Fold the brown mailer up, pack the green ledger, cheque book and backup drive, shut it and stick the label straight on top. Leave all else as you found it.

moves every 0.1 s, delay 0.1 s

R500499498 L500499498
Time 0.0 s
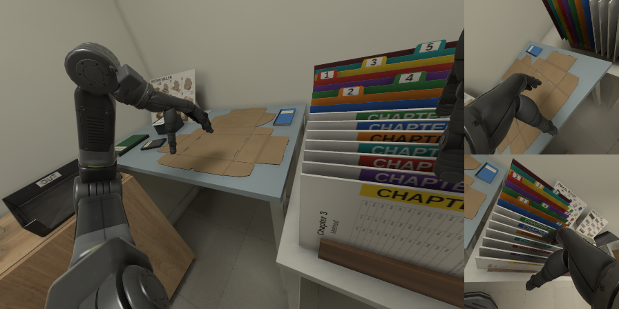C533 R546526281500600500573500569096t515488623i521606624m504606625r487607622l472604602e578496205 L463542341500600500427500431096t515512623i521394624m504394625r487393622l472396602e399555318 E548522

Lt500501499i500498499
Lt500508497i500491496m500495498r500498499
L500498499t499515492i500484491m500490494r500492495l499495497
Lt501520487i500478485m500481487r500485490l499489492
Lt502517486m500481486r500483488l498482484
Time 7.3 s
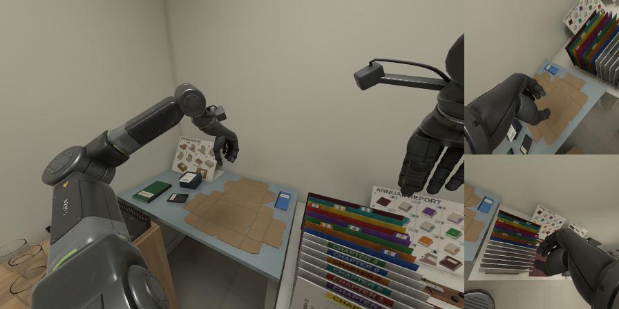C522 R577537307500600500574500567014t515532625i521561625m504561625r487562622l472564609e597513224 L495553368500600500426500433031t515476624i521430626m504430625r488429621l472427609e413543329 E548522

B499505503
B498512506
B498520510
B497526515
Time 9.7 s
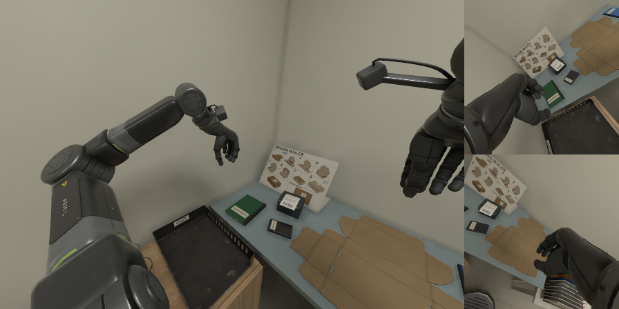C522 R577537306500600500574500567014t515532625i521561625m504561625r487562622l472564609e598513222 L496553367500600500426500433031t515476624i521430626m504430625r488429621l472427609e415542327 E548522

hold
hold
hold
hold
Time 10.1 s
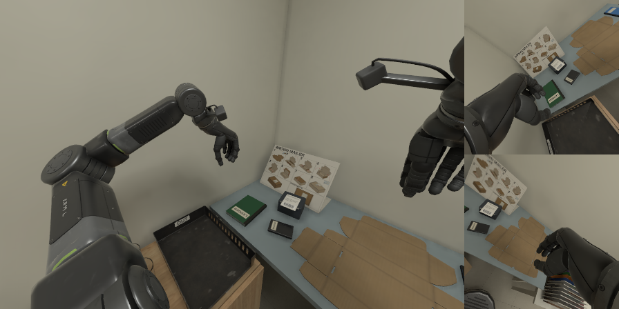C522 R577537306499600500574500567014t515532625i521561625m504561625r487562622l472564609e596513224 L495553368500600500426500433031t515476624i521430626m504430625r488429621l472427609e413542329 E548522

hold
hold
hold
hold
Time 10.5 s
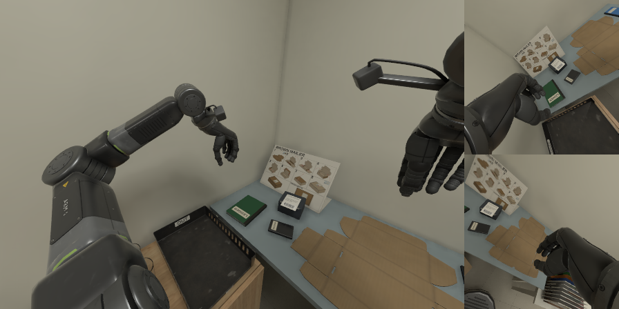C522 R577537307500600500574500567014t515532625i521561625m504561625r487562622l472564609e597513224 L495553368500600500426500433031t515476624i521430626m504430625r488429621l472427609e413543328 E548522

E498501
E482510
E454526
E419545
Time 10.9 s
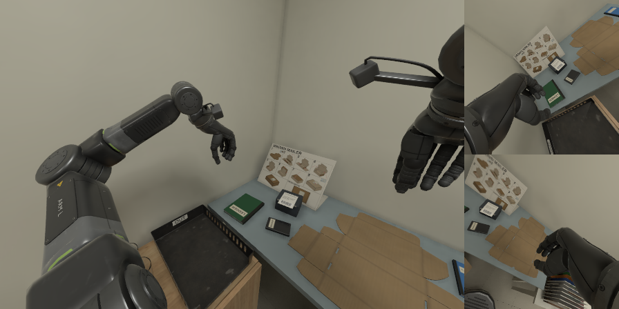C523 R575537308500600500573500568014t515532625i521561625m504561625r487562622l472564609e596513225 L493553368500600500427500432031t515476624i521430626m504430625r488429621l472427609e411542327 E547522

E389562
L501499499 E372571
E372571
R501499499 E388562
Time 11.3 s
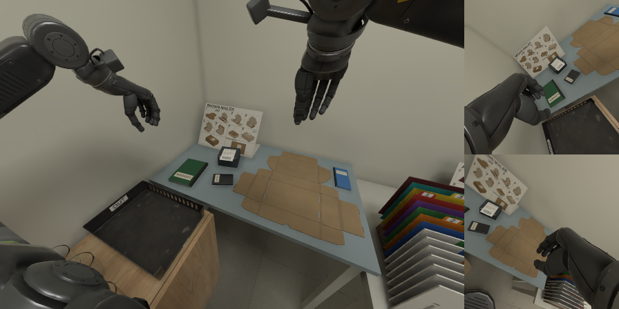C538 R530531335500600500534500594014t515532625i521561625m504561625r487562622l472564609e586507271 L428547350500600500466500406031t515476624i521430626m504430625r488429621l472427609e375536277 E520538

E420545
hold
hold
hold
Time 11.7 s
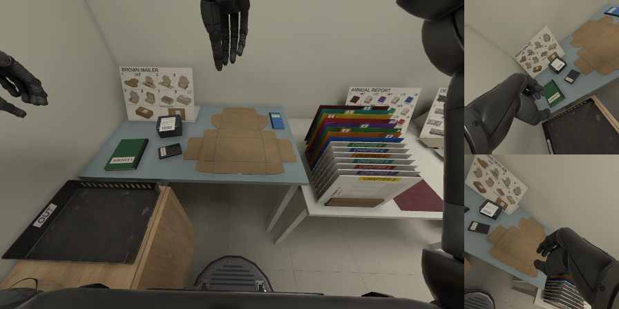C548 R493527340500600500502500600014t515532625i521561625m504561625r487562622l472564609e567503298 L393543323500600500498500400031t515476624i521430626m504430625r488429621l472427609e366533236 E501548

hold
hold
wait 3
L500500500500499499500
L498503502500498498500
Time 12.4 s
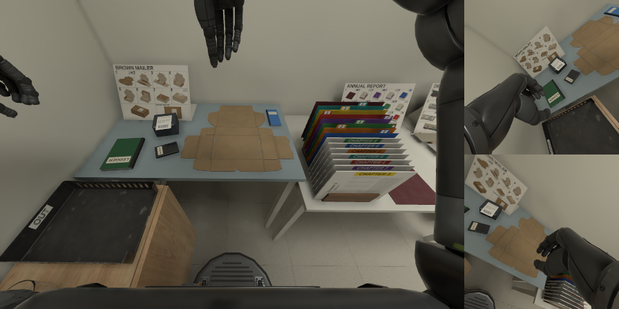C549 R491527340500600500500500600014t515532625i521561625m504561625r487562622l472564609e566503300 L391543320500600500500500400031t515476624i521430626m504430625r488429621l472427609e366532233 E500549

L495506504500496498500
L492510506500495497500e498510501
L491514508501493495500e497515501
L490518510501492494500e497517503
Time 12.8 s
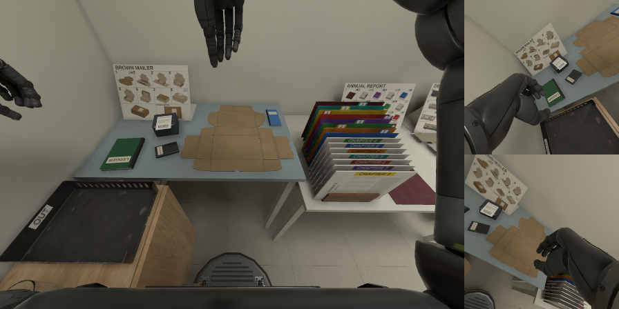C549 R491527340500600500500500600014t515532625i521561625m504561625r487562622l472564609e566502300 L388546322504600500507500400031t515476624i521430626m504430625r488429621l472427609e365535233 E500549

L490521512500491493500e497518504
L490525515500490493500e497523508
L491528518500489493500e498524512
L494532521500489492500e499526514
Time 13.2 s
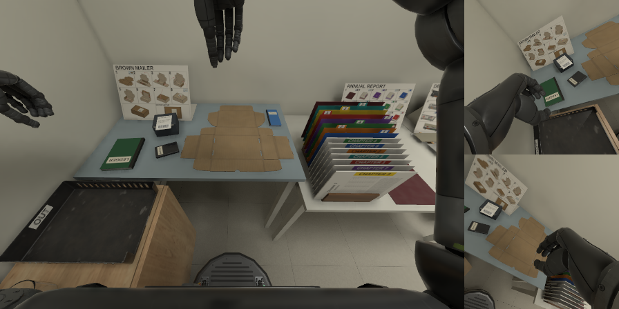C549 R491527340500600500500500600014t515532625i521561625m504561625r487562622l472564609e566503300 L383556328515599502520499402031t515476624i521430626m504430625r488429621l472427609e364543235 E500549

Re499500500 L497536523499490492500e500526515
L502538526499490493500e500527517
L507537529499490494500e503525523
L513541532499491494500e505525525
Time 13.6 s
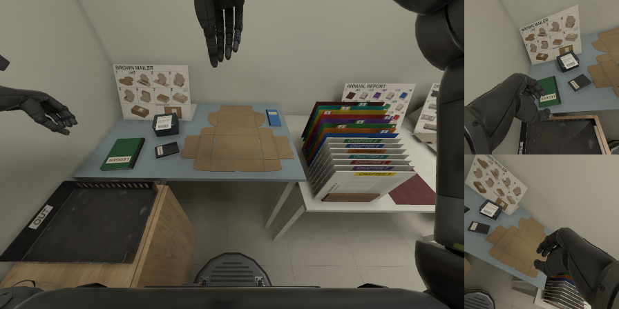C549 R491527340500600500500500600014t515532625i521561625m504561625r487562622l472564609e566503300 L383572338525597503534494406031t515476624i521430626m504430625r488429621l472427609e364554242 E500549

L519539533500493495500e506520525
L525537534500494497500e508517528
L531535535500495499500e511516533
L537532536501496500500e513513535
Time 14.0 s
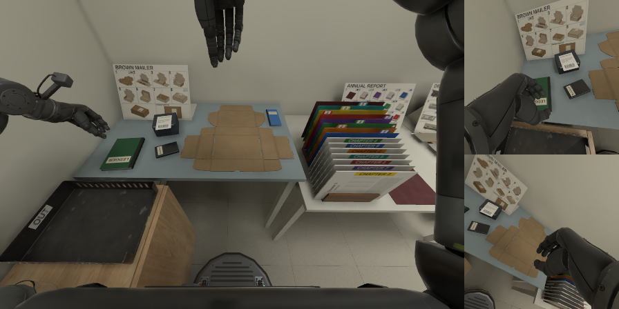C549 R491527340500600500500500600014t515532625i521561625m504561625r487562622l472564609e566503300 L391589353531595505543490410031t515476624i521430626m504430625r488429621l472427609e367563253 E500549

L541529535502497502500e515509536
L544523534503498504500e517505537
L546518533504500505500e519500538
L546514532505501506500e520496537
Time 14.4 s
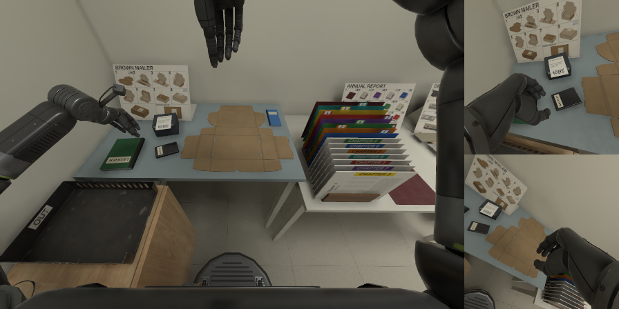C549 R491527340500600500500500600014t515532625i521561625m504561625r487562622l472564609e566503299 L408601368528596508546494412031t515476624i521430626m504430625r488429621l472427609e373568269 E500549

L546509529507502507500e521492535
L545505527508503509500e521489532
L542501525508504509500e523486532
L539498523509504510500e523484529
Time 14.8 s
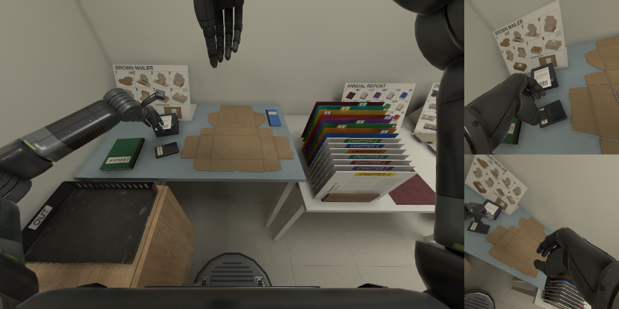C549 R491527340500600500500500600014t515532625i521561625m504561625r487562622l472564609e566502299 L424605380519597515544505410031t515476624i521430626m504430625r488430621l472427609e382565284 E500549

L536494521510504510500e522483525
L533492518510505510500e522481523
L529491516510505510500e521480520
L525489515510505509500e521480518
